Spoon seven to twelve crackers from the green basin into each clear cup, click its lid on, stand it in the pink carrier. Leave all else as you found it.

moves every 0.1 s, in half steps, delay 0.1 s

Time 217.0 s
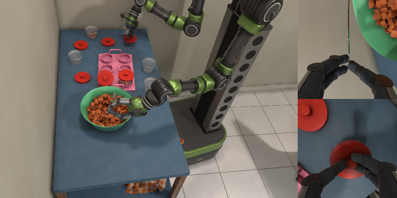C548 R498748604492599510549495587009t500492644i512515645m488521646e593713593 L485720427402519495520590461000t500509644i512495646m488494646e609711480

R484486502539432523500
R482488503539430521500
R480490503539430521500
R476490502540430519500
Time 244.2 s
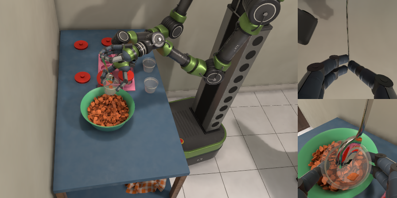C548 R481729473459556428413500550063t500458645i512540647m488537647e558706573 L473686475402522500499495400000t500509644i512495646m488495645e605711491

R501498504 L503450450529492501500
R503498518 L504436396551486499500
R501496537 L505444354566480499500
R502496557 L514496348563472502500
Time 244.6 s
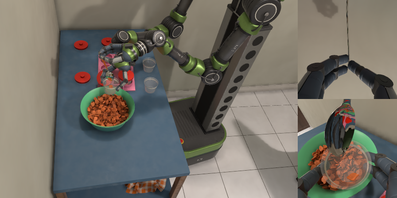C548 R481729474459556428413500549063t500458645i512540647m488537647e558706573 L473678465402522499504513401000t500509644i512495646m488495645e601710490

R502496570 L523554374549462506500
R503496576 L530602447522452507500
R503494576 L531618517500450506500
R503494567 L520614567480458503500
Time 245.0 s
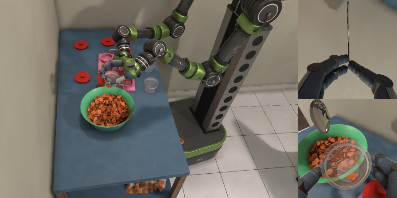C548 R481728485459556428413500550063t500458645i512540647m488537647e562708578 L476687446404520483524538411000t500509644i512495646m488495646e600709485

R502496555 L505606583471472499500
R501498535 L495592567472488497500
L493582543478498495500
L498574515
